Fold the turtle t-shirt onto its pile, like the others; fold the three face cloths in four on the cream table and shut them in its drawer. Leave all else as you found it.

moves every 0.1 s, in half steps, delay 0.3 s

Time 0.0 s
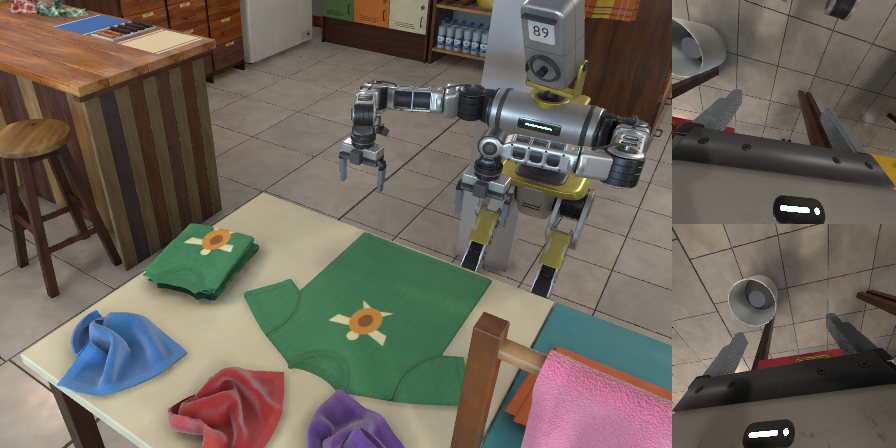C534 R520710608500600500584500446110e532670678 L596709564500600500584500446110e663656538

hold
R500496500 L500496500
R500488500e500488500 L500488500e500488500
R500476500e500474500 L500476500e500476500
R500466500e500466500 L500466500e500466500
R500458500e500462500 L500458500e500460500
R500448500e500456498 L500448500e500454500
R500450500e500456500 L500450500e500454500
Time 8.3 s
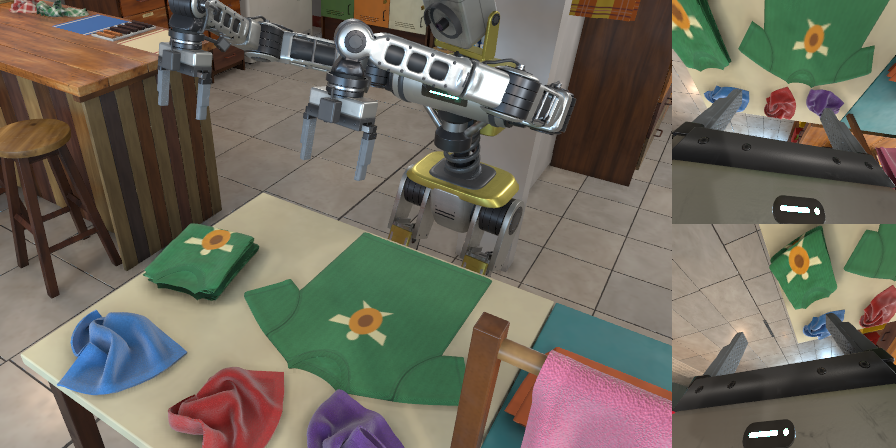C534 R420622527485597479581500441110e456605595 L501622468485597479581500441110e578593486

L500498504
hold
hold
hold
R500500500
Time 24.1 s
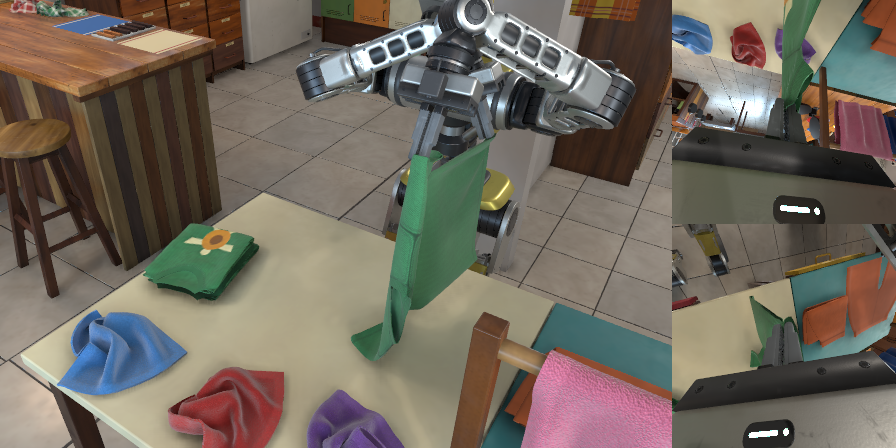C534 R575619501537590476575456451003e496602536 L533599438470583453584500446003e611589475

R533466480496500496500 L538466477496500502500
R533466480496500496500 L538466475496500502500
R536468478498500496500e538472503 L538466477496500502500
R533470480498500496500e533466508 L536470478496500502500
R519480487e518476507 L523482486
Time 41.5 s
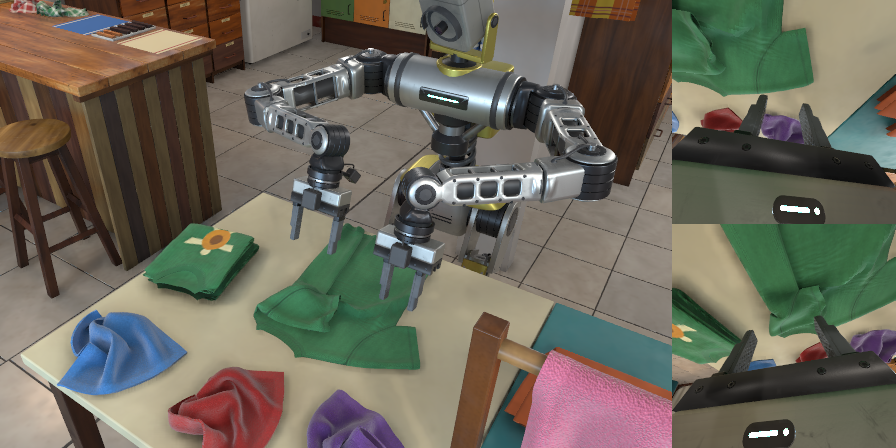C534 R487676483482595473584501446080e462630560 L531676444486596478584500446045e610620466

R466524409487500509500 L531506484
R470522416485500507500 L529506486
R482514449490500505500 L517504491
R493506483
hold
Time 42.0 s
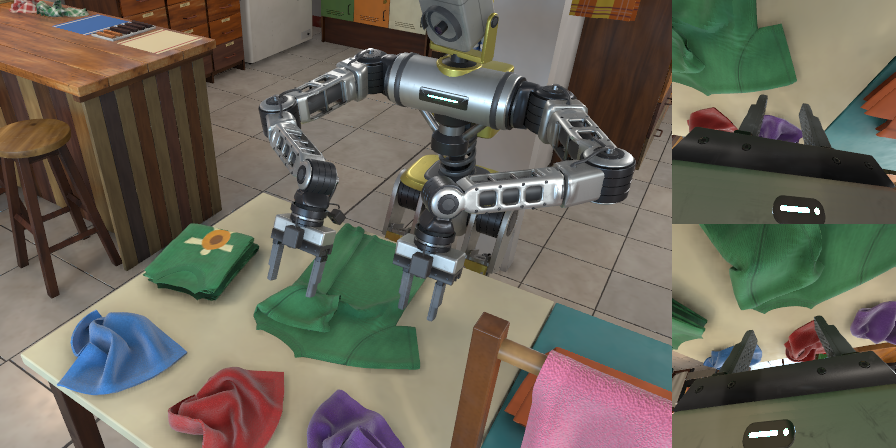C534 R478682458475589462584500446080e472633548 L539678440486596478584500446045e617621466

hold
hold
hold
R485522515498500500460
R468544528498500502460
R460552533498500502470
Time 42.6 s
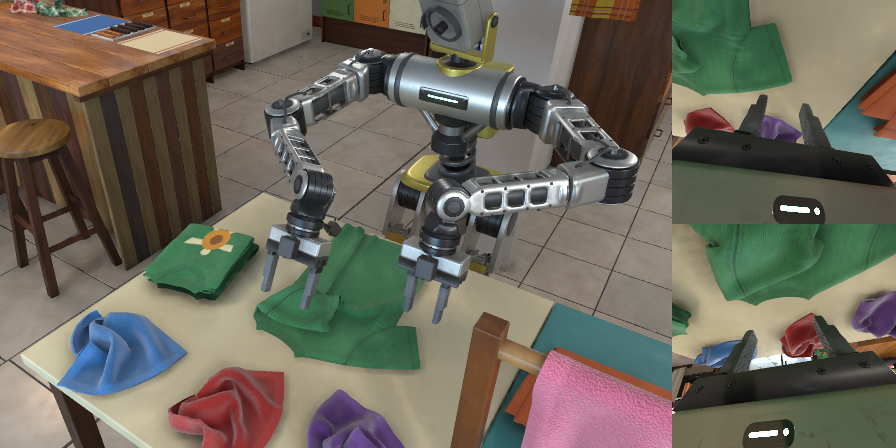C534 R477683456474588461584500446080e473633548 L539678440486596478584500446045e618621466

R464548530496498502500
R479540519
R494532506
R500528500
R502526500
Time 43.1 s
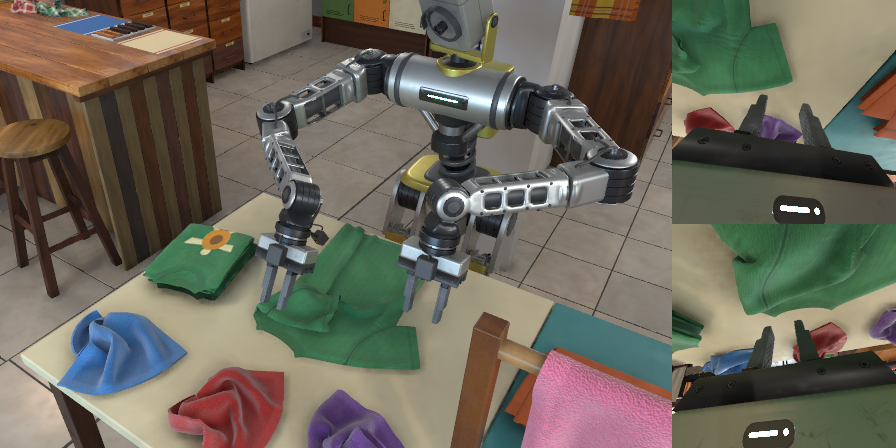C534 R469694463473587458584500446029e467639556 L539678440486596478584500446045e618621466

R500516500
hold
R500500500
hold
hold
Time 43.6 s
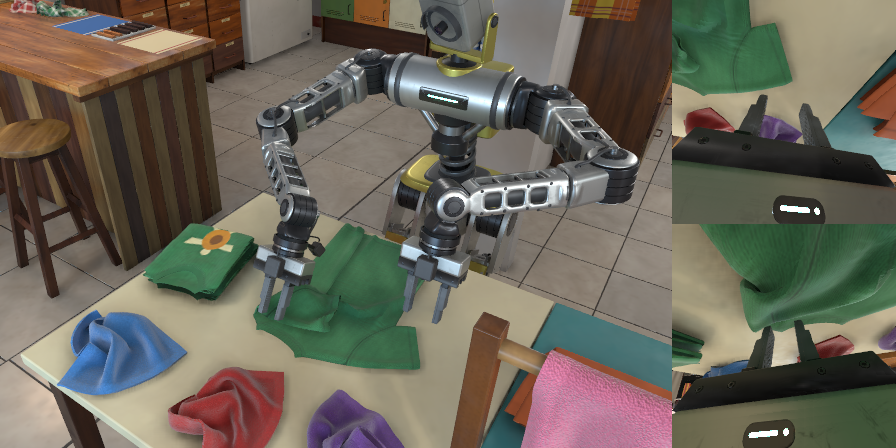C534 R468700463473587458584500446029e468641556 L539678440486596478584500446045e618621466

R498502500
hold
R500504498
R500504496
R497504492
R495504486
R495504482
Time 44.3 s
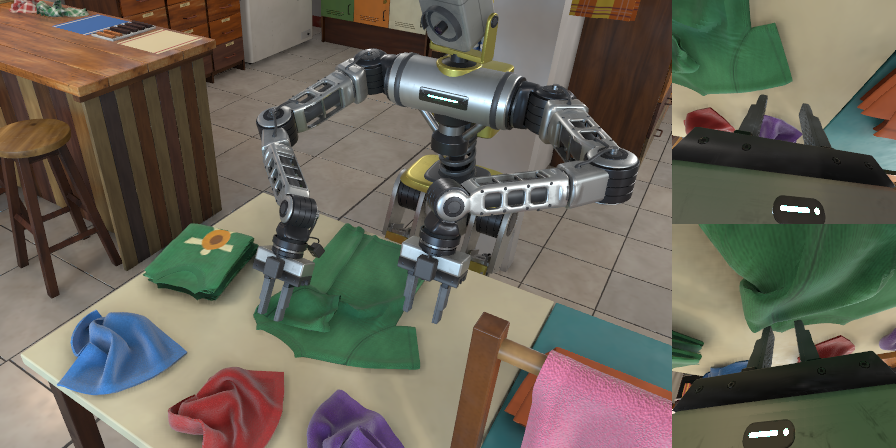C534 R468701463473587458584500446029e468642555 L539678440486596478584500446045e618621466

R495502482
R495498484
R495496486
R495498486
R497498484
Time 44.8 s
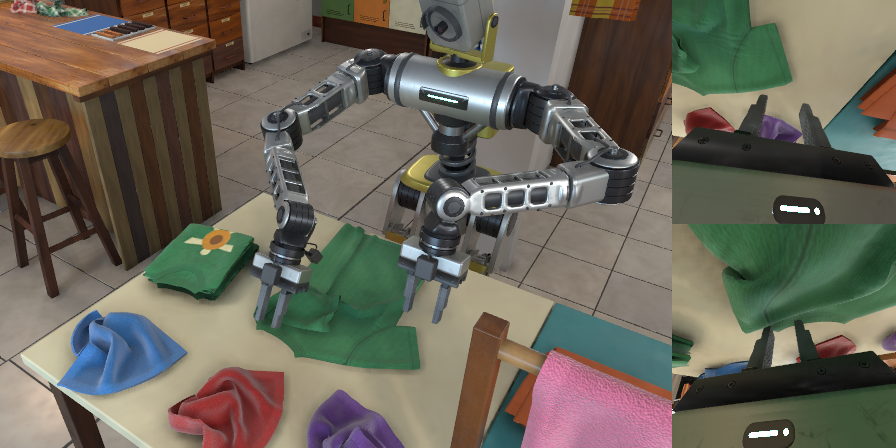C534 R467702459473587458584500446029e471642552 L539678440486596478584500446045e618621466

R497498484
R495500484
R493502483
R495502486
R499500492
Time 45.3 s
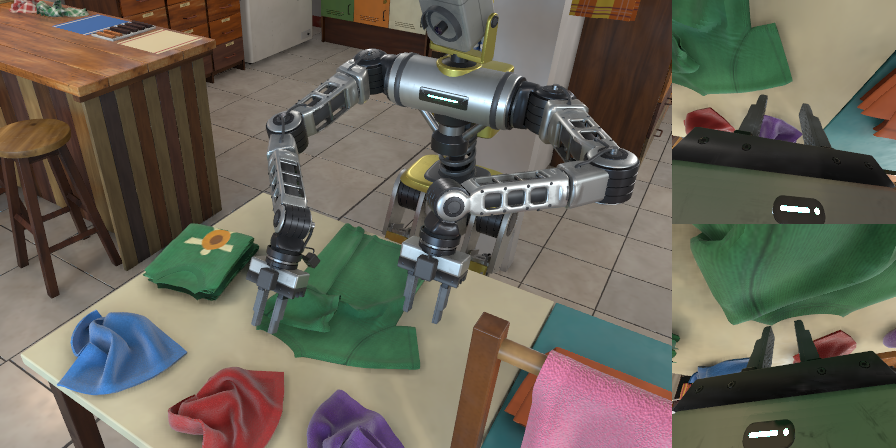C534 R466702454473587458584500446029e475642548 L539678440486596478584500446045e618621466

hold
hold
R498500500
hold
R502496502
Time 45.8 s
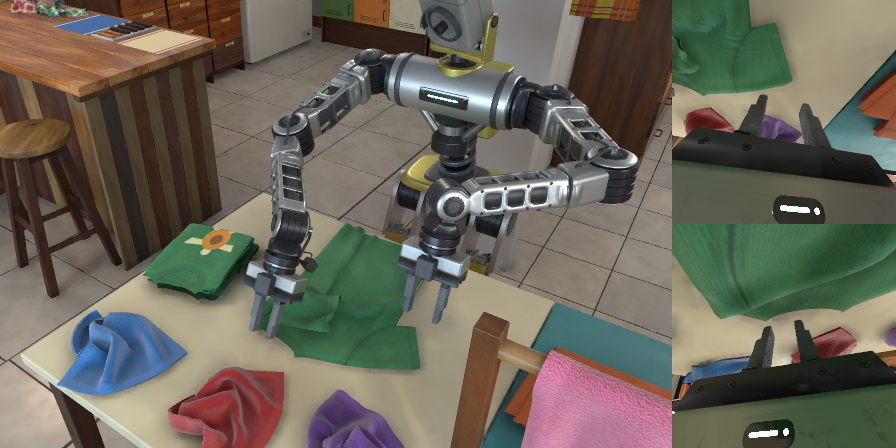C534 R465702452473587458584500446029e477642546 L539678440486596478584500446045e618621466

R505480514
R506466530500502500500
R512476551
R520496560
R513514541500500500500
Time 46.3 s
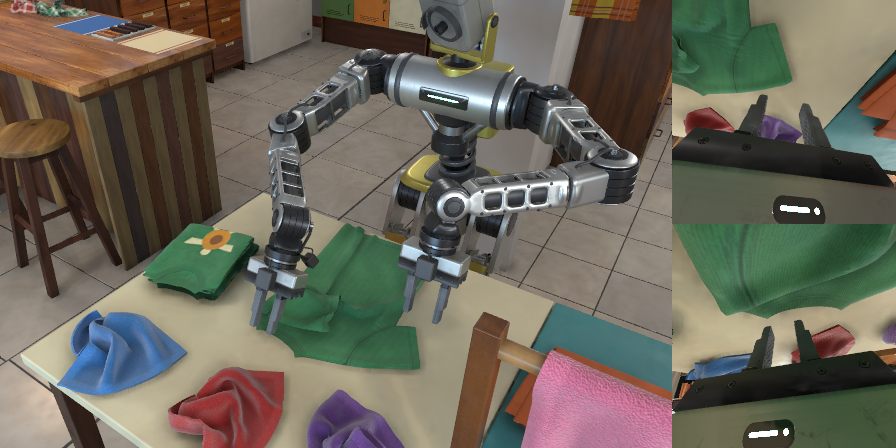C534 R466698455473587458584500446029e473640550 L539678440486596478584500446045e618621466

R505524514
R500526500
R500524498
R500514500
hold
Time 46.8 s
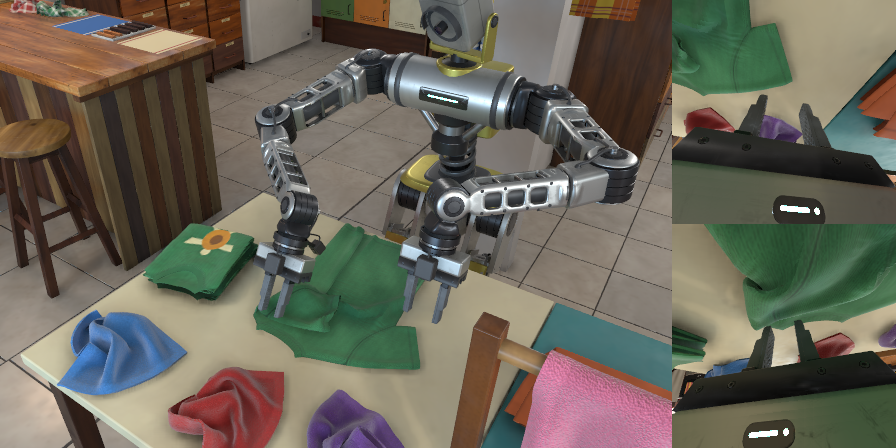C534 R468701464473586458584500446029e467641556 L539678440486596478584500446045e618621466

R500500500
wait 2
R500502500
R498504498
R498504498
R500504498
hold
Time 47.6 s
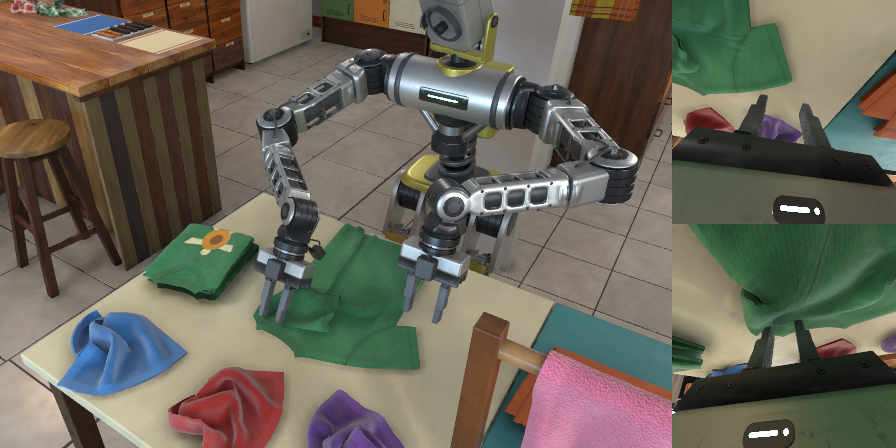C534 R468703463473587458584500446029e468642556 L539678440486596478584500446045e618621466

R498504500
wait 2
L500500500
R496504494
R495504488
R495502484
R497502484
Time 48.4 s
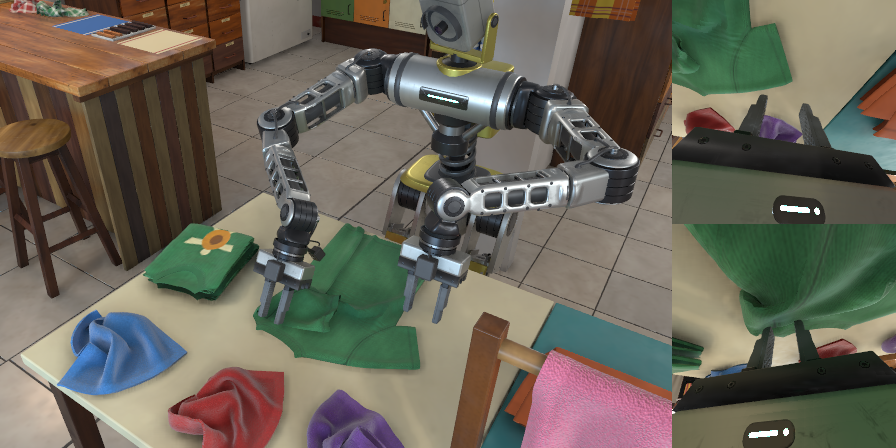C534 R468703463473586458584500446029e468642555 L539678440486596478584500446045e618621466

R497500484
R497500484
R495500484
R495498484
R495498484
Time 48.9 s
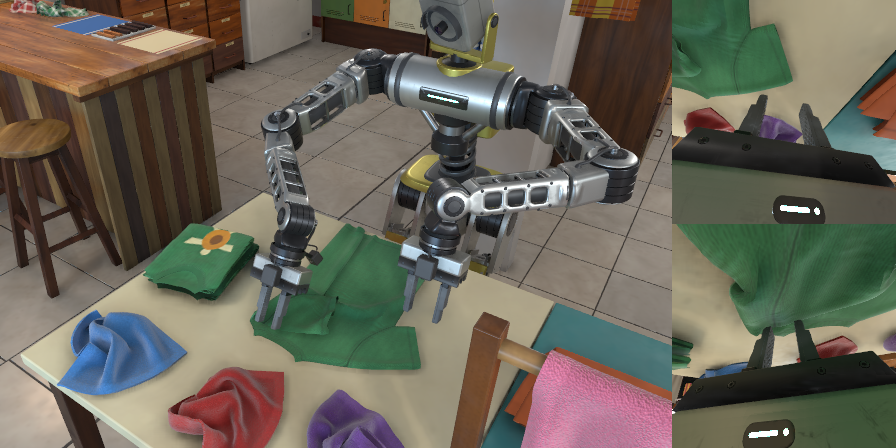C534 R467703459473587458584500446029e471642552 L539678440486596478584500446045e618621466

R495500484
R495500484
R495500486
R497500490
hold
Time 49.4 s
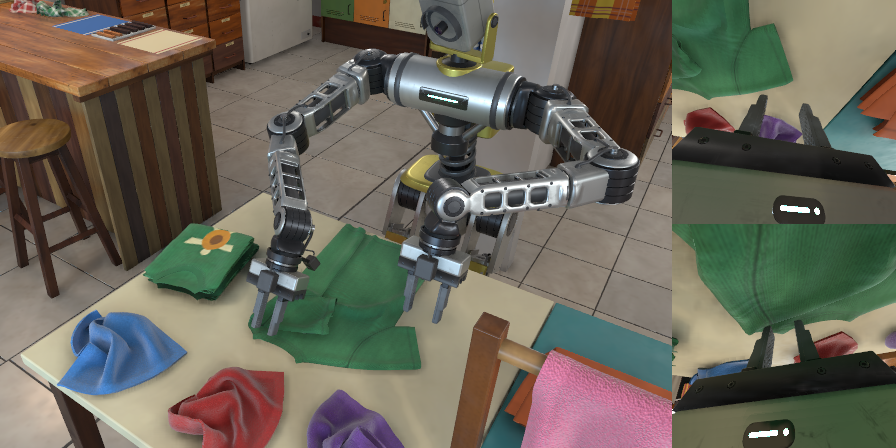C534 R465703454473587458584500446029e475642548 L539678440486596478584500446045e618621466

hold
R506476506500500500515
R513452511
R513444513
R519446515
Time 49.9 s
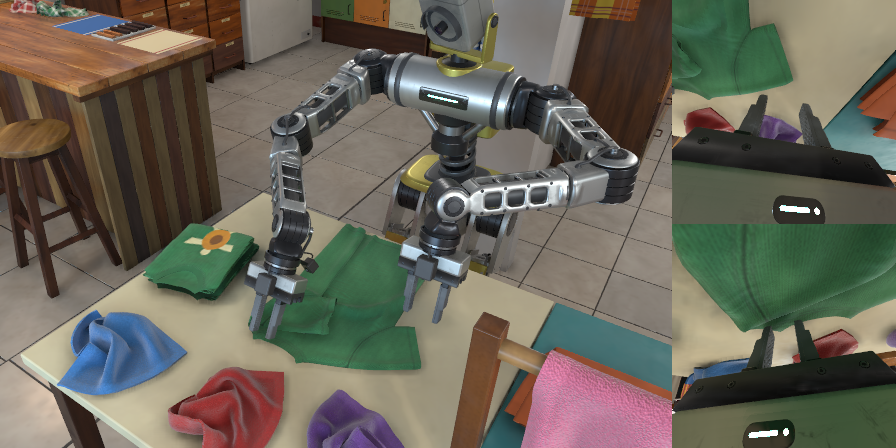C534 R466701453473587458584500446044e476641548 L539678440486596478584500446045e618621466

R540454533504500498500
R563460550508500495500
R574462557510500495500
R576464559510500495500
R576464559511500493500
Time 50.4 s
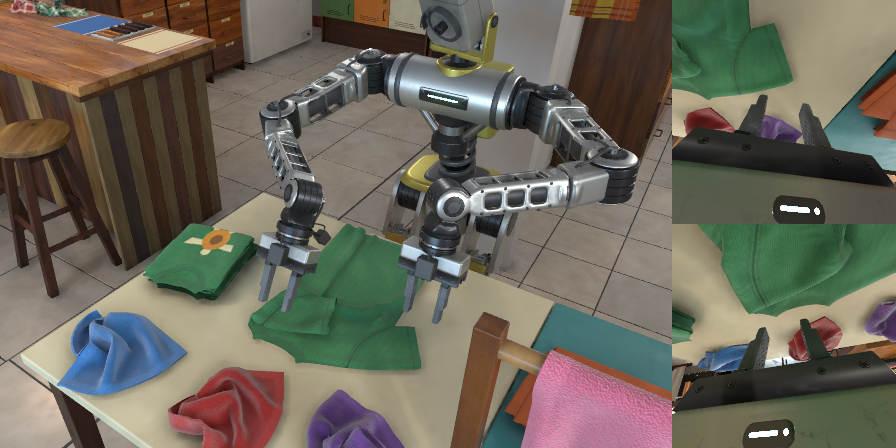C534 R475687461474588460584500446044e469634552 L539678440486596478584500446045e618621466

R576464559511500493500
R574464559513500493500
R574466559513500493500
R576464559511500493500
R578464560511500493500
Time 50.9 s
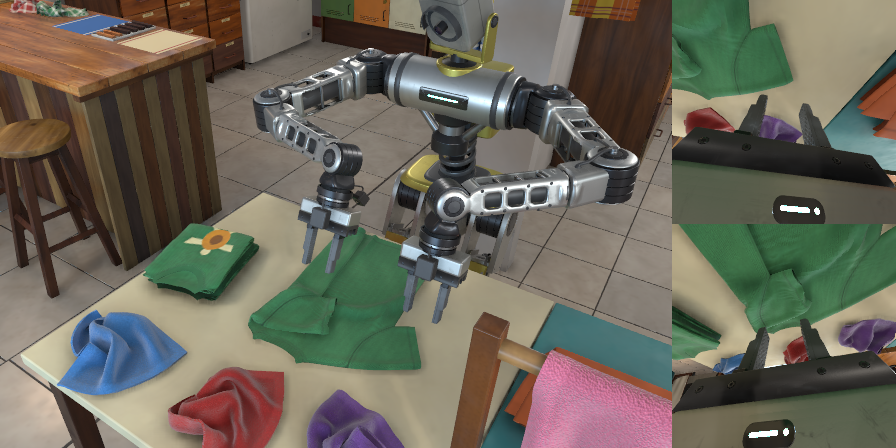C534 R496676478479593468584500446044e467629554 L539678440486596478584500446045e618621466

R578464560511500493500
R572466555510500495500
R544480533508500497500e513496485
R515494509e509504493
hold
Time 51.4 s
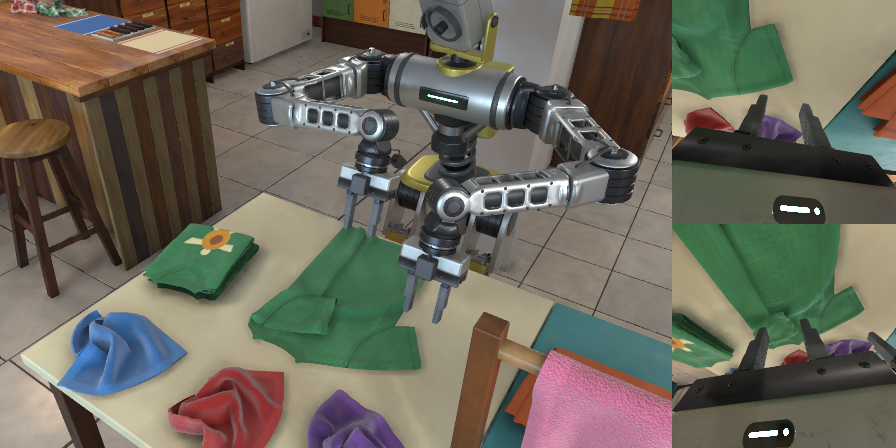C534 R517666494485596477584500446044e469624551 L539678440486596478584500446045e618621466

R500500500
R506504502 L500504500
R527520514504500496500 L498514502
R552538530509500493500 L498524504
R562544534511500493500 L496530504502500500500
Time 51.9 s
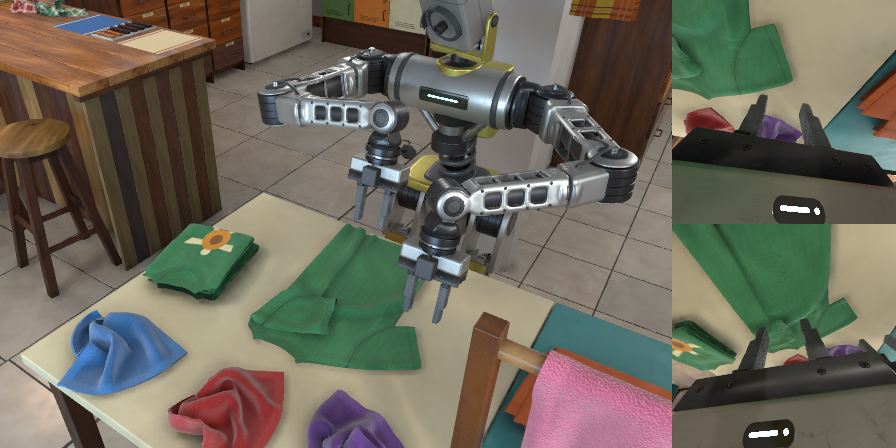C534 R519666495486597478584500446044e470624550 L539678440486596478584500446045e618621466

R562546534513500493500 L496530504
R562546536513500493500 L496530504
R562544536513500493500 L496528506
R562544536511500491500 L496528506
R562544536511500491500 L496530504
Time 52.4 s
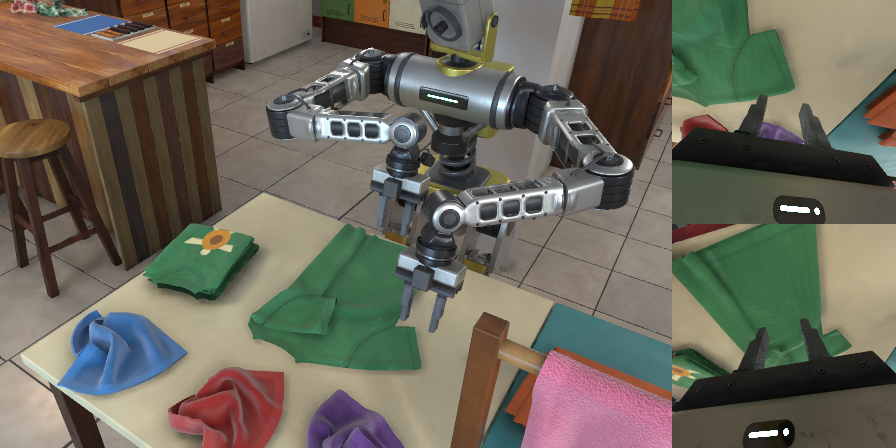C534 R535677504492599488584500446044e476632545 L538686441486597479584500446045e616625466

R562544536513500493500 L496530504
R558542532511500493500 L496526504
R535526520506500494500 L498516502
hold
R500500500 L500500500
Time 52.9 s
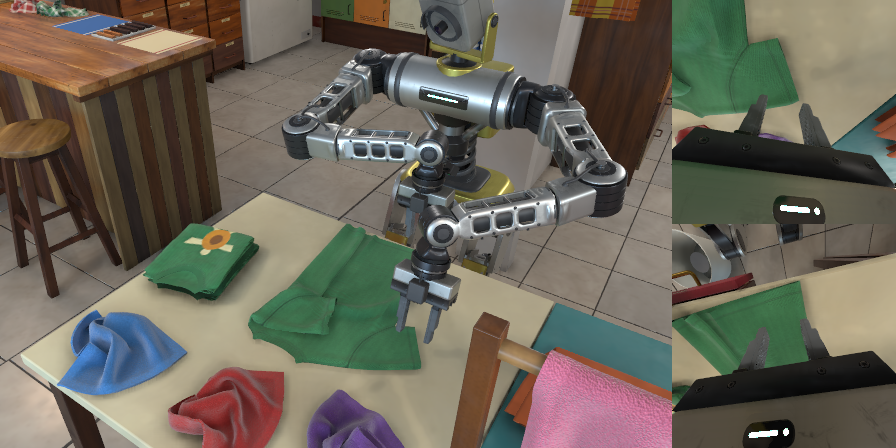C534 R552690514499600499584500446044e485641540 L537694442486597479584500446045e615628466

hold
R500502500 L502502500
R504516502 L500510500
R508532503 L500520500
R510538503 L500524500
R510538505 L500526502500502500500
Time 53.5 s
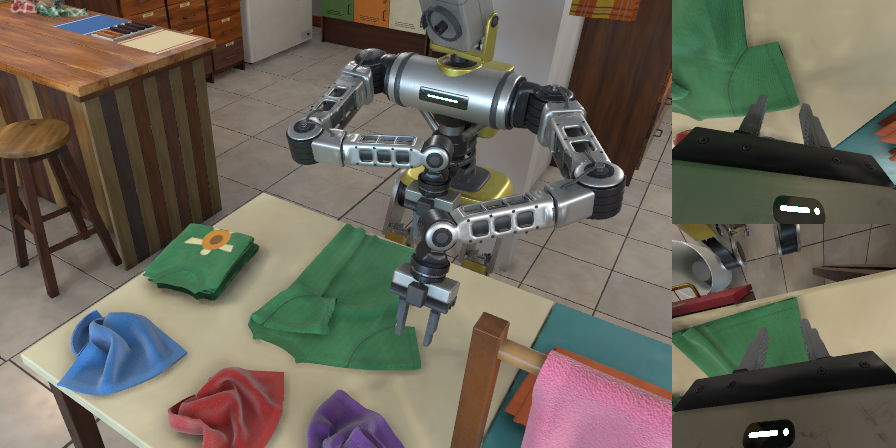C534 R554692515501600500584500446044e486642540 L537695442486597479584500446045e615629466

R510538505 L500526502
R510534503500500502500 L500522500
R506522502 L500514500
hold
hold
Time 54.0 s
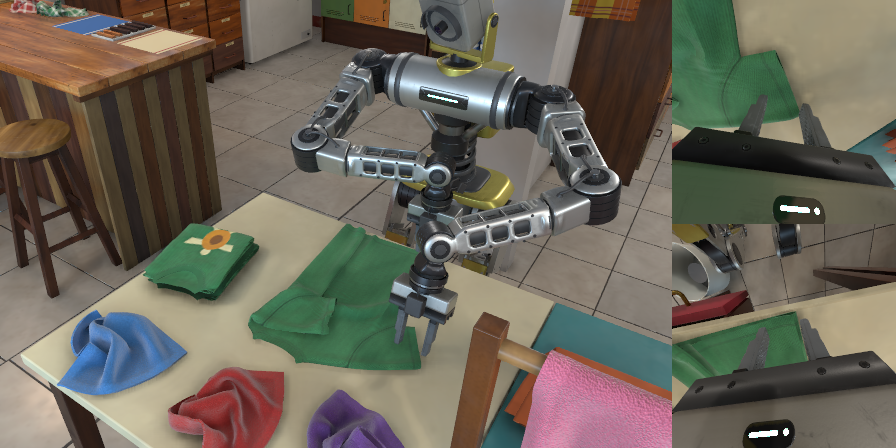C534 R556702516500600500584500446044e489647540 L537702442486597479584500445045e614632467

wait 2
R500502500 L500502500
L500504498
R500504500 L500506498
R500504500 L498508500
R500506500 L498506500
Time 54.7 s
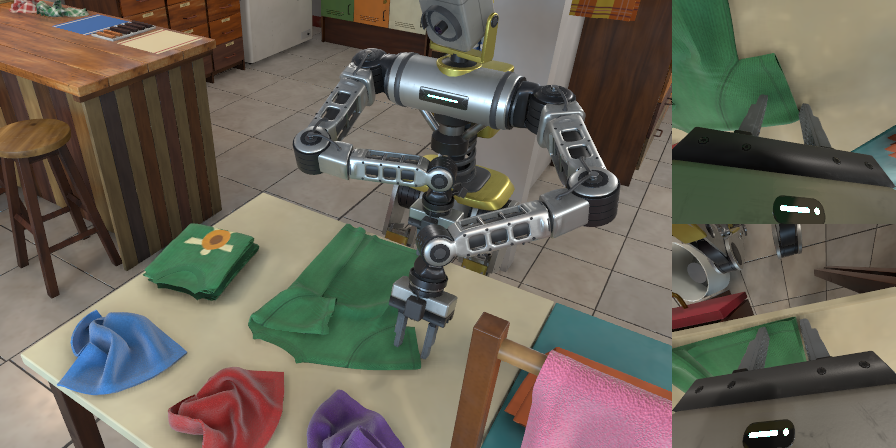C534 R557704516500600500584500446044e489648540 L537703442486597479584500445045e614633467

R500506500500500500497 L500504500500500500495
R498506502
R496508502500500498496 L498506502500500498496
R496506502
R496506502500500500495 L498506502500500498497
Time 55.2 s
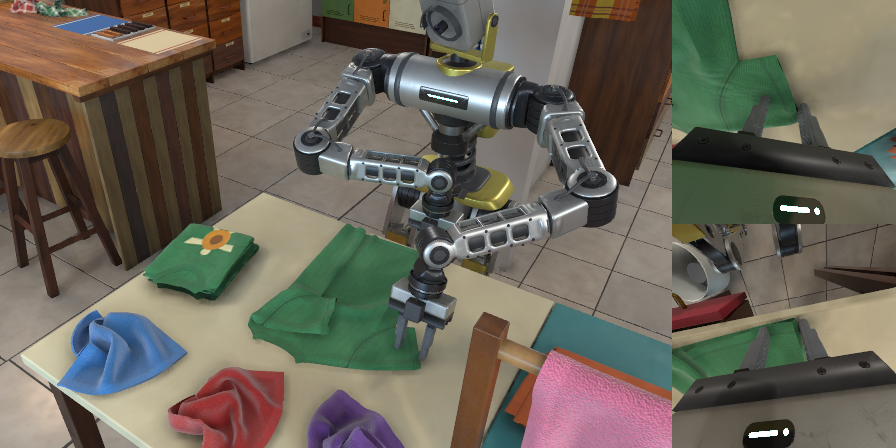C534 R556704516499600500584501446041e489648541 L537704442485597479584501445040e613633467

R496506504 L498506502
R496506502500500500497 L498506502500500500496
R494504504 L496506504
R496504502500500500496 L498506504500500498497
R496506502 L496508504
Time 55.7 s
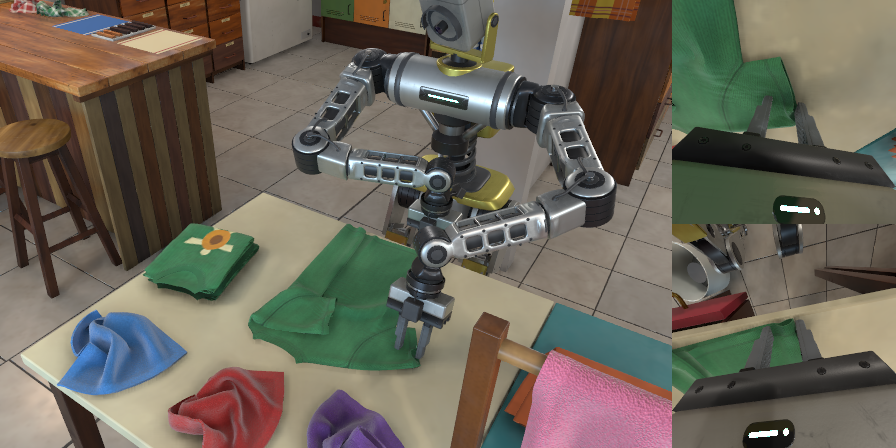C534 R556704516500600500584500446030e488648541 L536704442485597478584500445029e612633467

R496506502500500500496 L498508502500500500496
R494504504 L498508504
R494504502500500500497 L498508502502498498497
R494506502 L498508504
R496506502500500500496 L498508504500500500496
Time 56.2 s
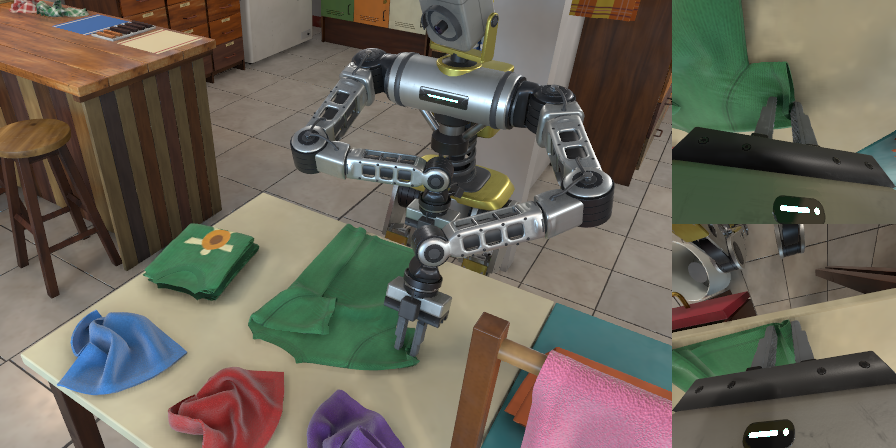C534 R555704517500600500584500446021e487648542 L535704443485596478584500445022e612633467

R494506504 L496508504
R496506502500500500497 L498508504500500498497
R494504504 L496510504
R494506502500500500494 L496508504502500500494
R494506502500500500494 L496508504502500500494
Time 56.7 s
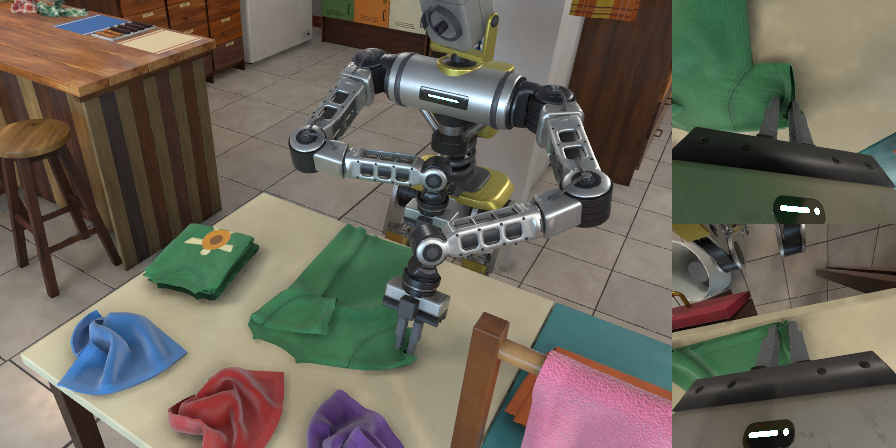C534 R554704518500600500584500446011e486648542 L534704444486596478584500446011e611633467

R494506504 L498508504
L498508504
R496506502
hold
hold
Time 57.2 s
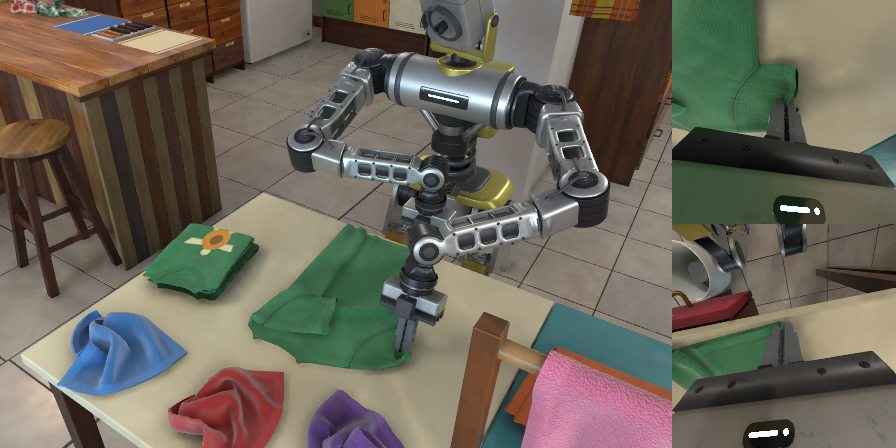C534 R553704518500600500584500446004e485648543 L533704444486597478584500446003e610633467

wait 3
R492498503 L494492504
R490490505 L489476507
R490482505500502500500 L485464507
R492480505 L485462509
R489482507 L479464513
R487486507502500500500 L471466518
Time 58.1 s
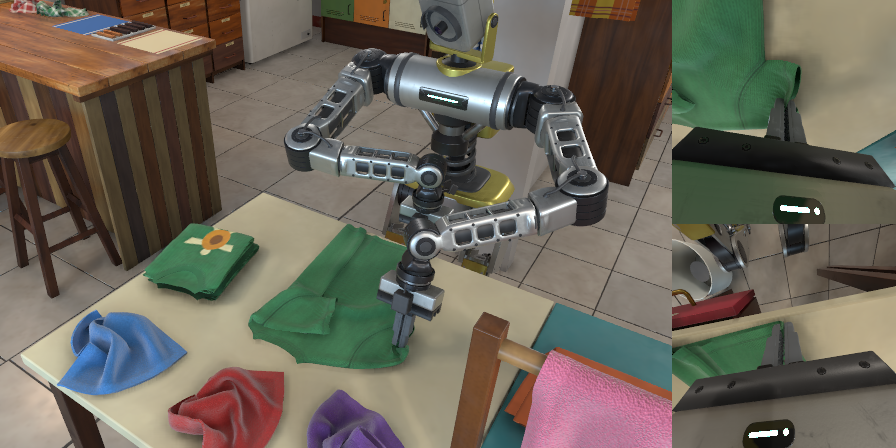C534 R551702519500600500584500446004e483647544 L531699445486597479584500446003e608631467

R487488507 L469468520
R489490507 L469466520
R489490507 L469466520
R487488507 L467468520
R485490509 L464476522498500500500
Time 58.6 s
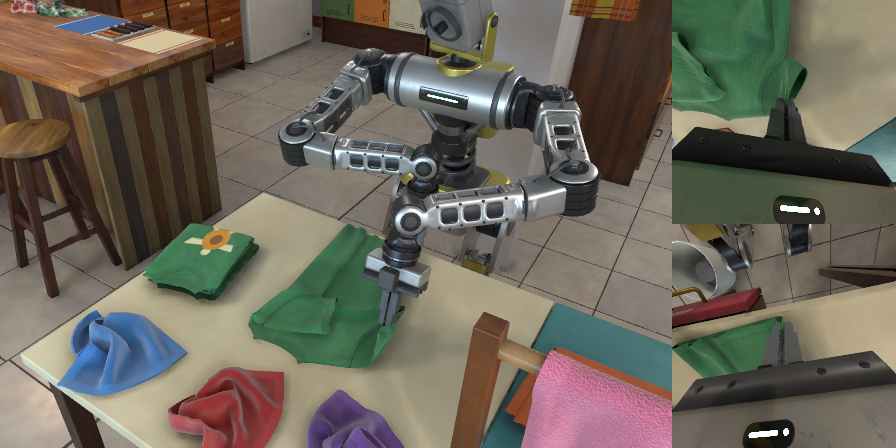C534 R548698521500600501584501446004e480645545 L523690450486597479584500446003e602627467

R483494513 L460482525
R483494513 L460486525498500502500
R483494511 L458486525498500502500
R483494511 L458484525496500502500
R483496511 L458486527
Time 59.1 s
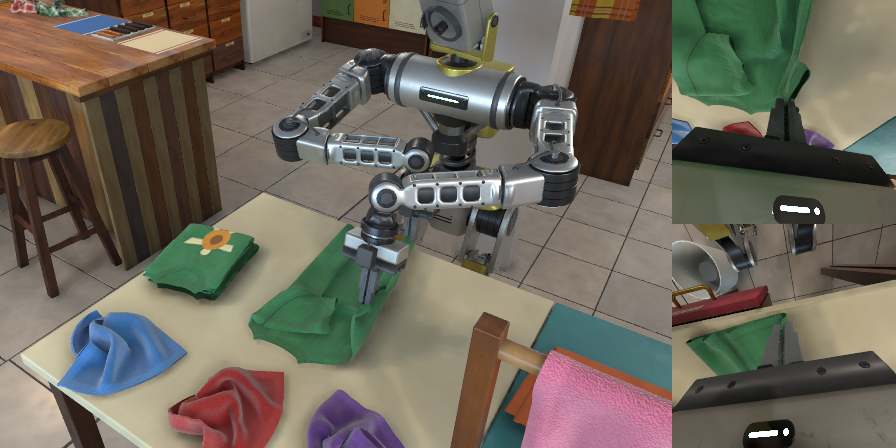C534 R544696524500600501584500446004e476643548 L513683457486596477584500446003e593624470

R481500513 L458500527498500502500
R481504513 L456514527496500504500
R481506513 L456520527
R483506513 L456520527496500504500
R481506513 L456520525
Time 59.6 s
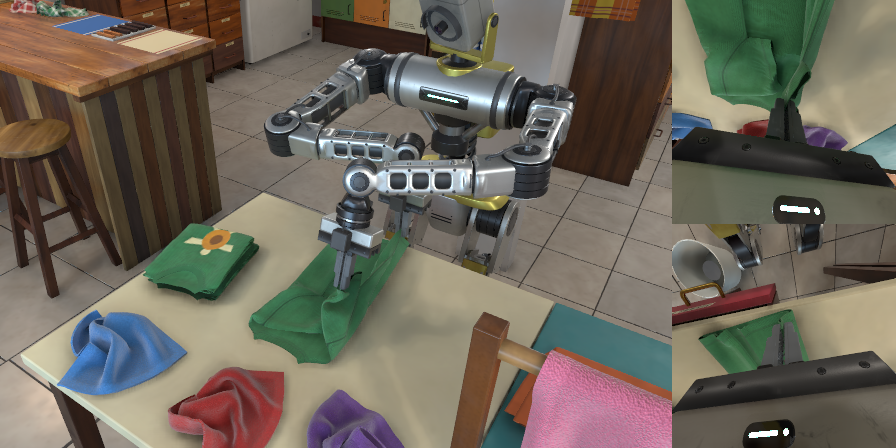C534 R539695527500600501584500446004e472642552 L501682464484595474584500446003e582624475

R483508513 L456520525496500502500
R485510511 L462524521496500502500
R487510509 L471530518498500504500
R487510509 L473534514498500504500
R487512509 L473534514496502502500
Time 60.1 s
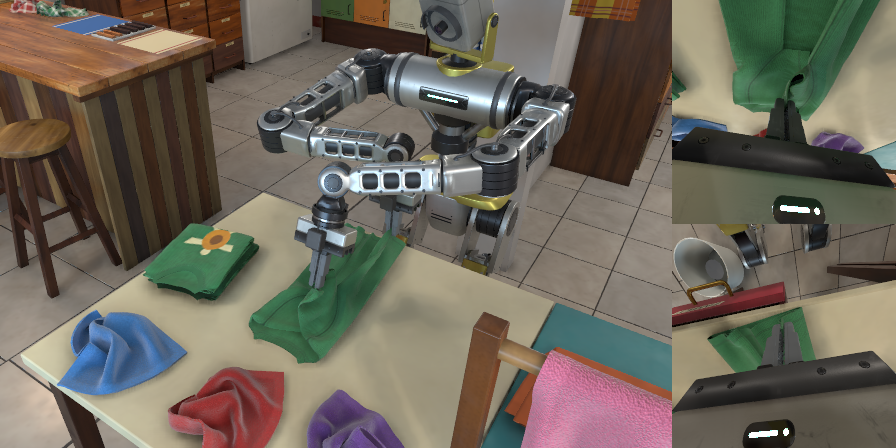C534 R534697531500600501584500446004e467643557 L489688471482594471584499446003e571627482

R487512509 L473532516
R489510509 L473530514498500502500
R494506506 L483520509
hold
hold
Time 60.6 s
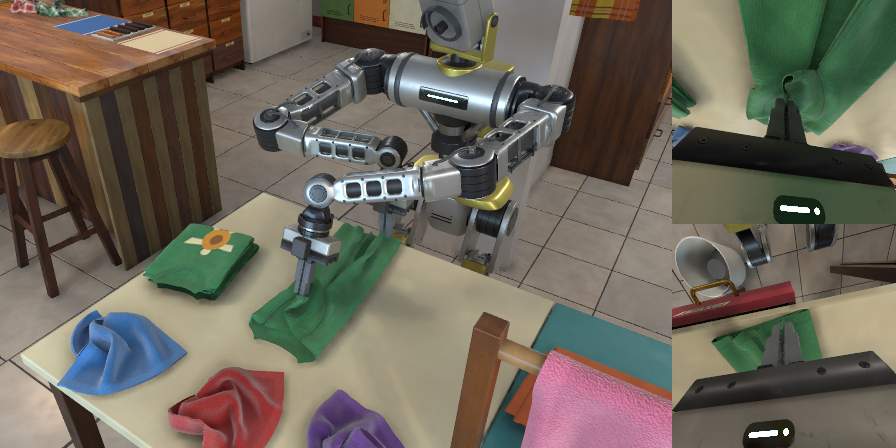C534 R531700533500600501584501446004e465644561 L482697475480593469584500446003e564633489

hold
R500506498498500500500 L492504501
R500512498 L484510505
L488508505
R498504500 L496502502498498502500
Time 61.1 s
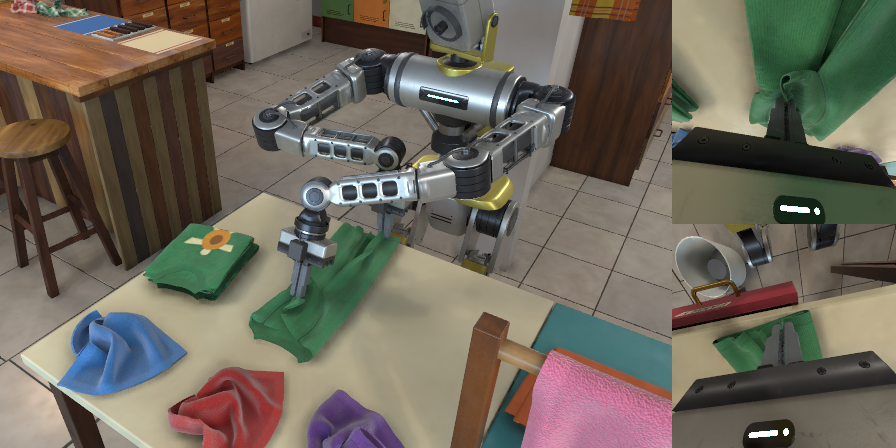C534 R531701533500600500584500446004e464644562 L481698476480593469584500446003e562634490

hold
L500500500500500500500
R500500500
hold
R500500500500500500510 L500500500500500500511
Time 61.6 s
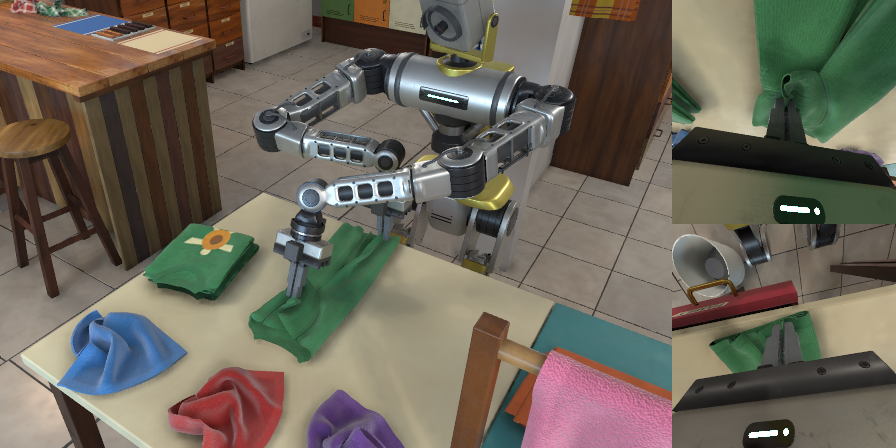C534 R531702533500600500584500446004e464645562 L479699477480593468584500446003e561634492

R498500502 L496500502
R494500506500500500512 L492500503500500500511
R490500505 L489500507
R490500505500500500510 L489500507500500500510
R492500505 L492500505
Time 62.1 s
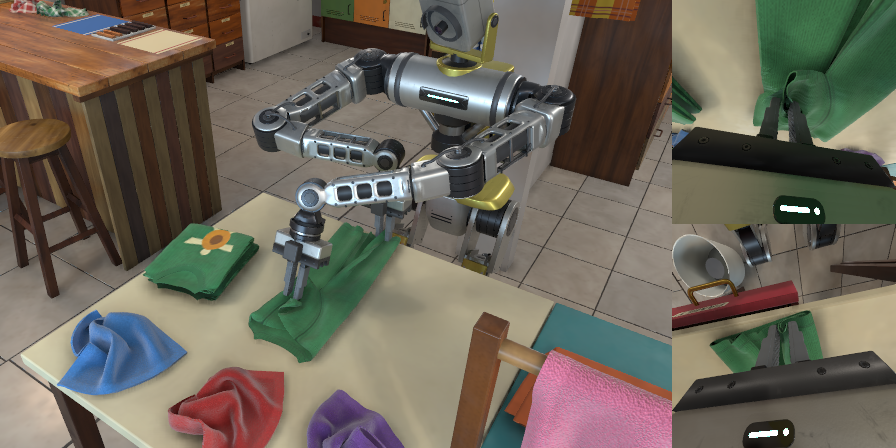C534 R530702534500600500584500446024e464645563 L478699477480593468584500446024e560634493

R494500506 L492500505
R496500504
hold
hold
hold
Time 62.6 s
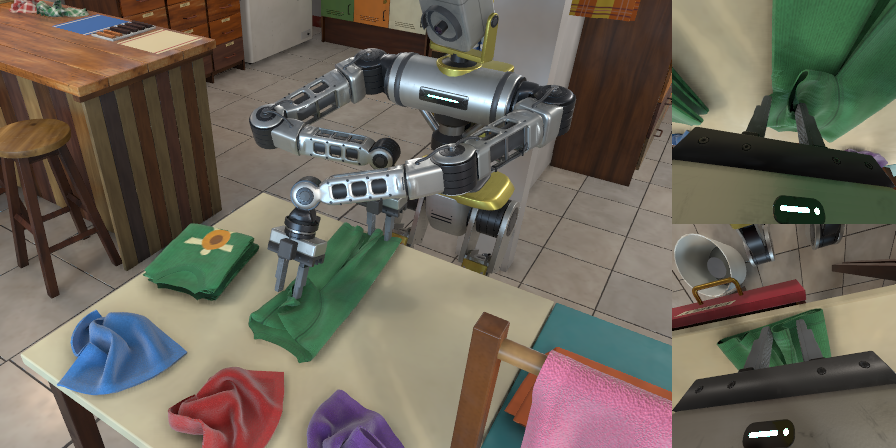C534 R528702535500600500584500446034e462644565 L476699479480593468584500446034e558635496

hold
R494490504500500500510 L492490505500500500510
R485480509 L485480511
R481476511 L483476513
R485476511500498500500 L485478509
R492486505 L490486505
hold
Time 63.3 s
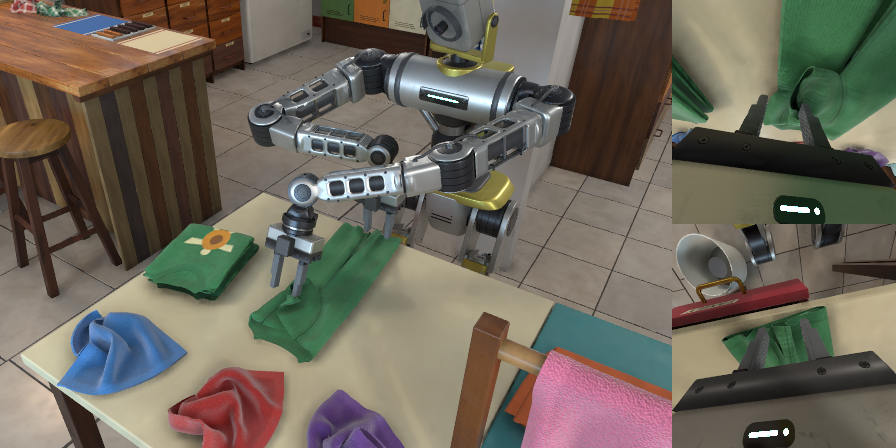C534 R526699536500600500584500446044e460642568 L474697480480593468584500446044e556633499

R500500500
hold
R500498500500502500500 L502500502
R488488505502512498500 L512484503502496500500
R475474512504522494500 L524464502504490498500
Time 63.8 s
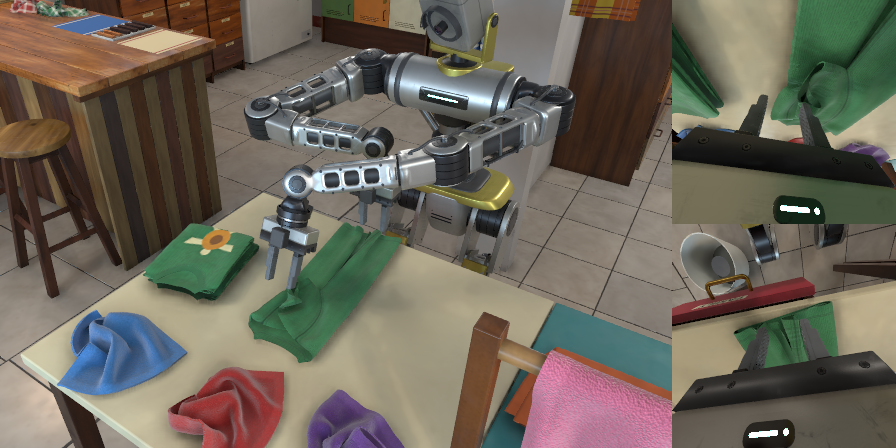C534 R524697537500600500584500446044e459641569 L472694481480593468584500446044e555632500

R469468516506528494500 L532452500506486496500
R469468516506530494500 L534452502506486496500
R469466516506532494500 L534452502506486496500
R467466516506532496500 L534454502506484496500
R473478512506530494500 L540464507508480497500
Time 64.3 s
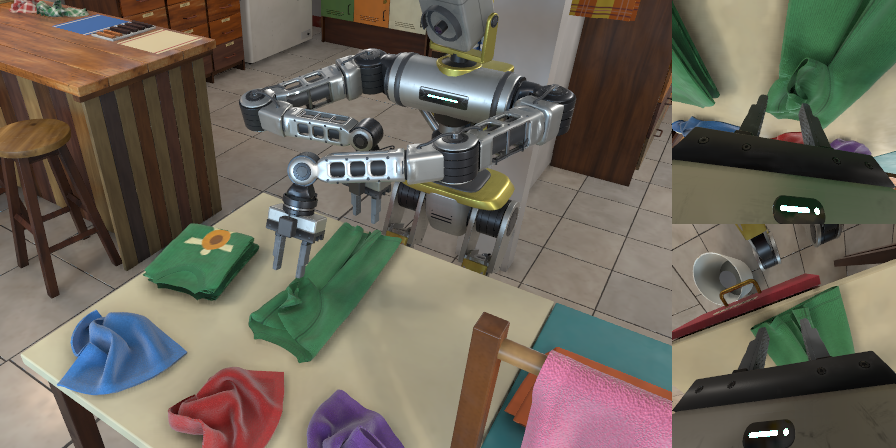C534 R518690541504600503572499430044e455637577 L479685481484594470589501454044e559627493

R479490507505528492500 L549478513512476497500
R484496503502530494500 L555486516514474499500
R486498503502530494500 L557486516514474499500
R486498503503530492500 L557486518514474497500
R484496503503530492500 L555486518514474497500
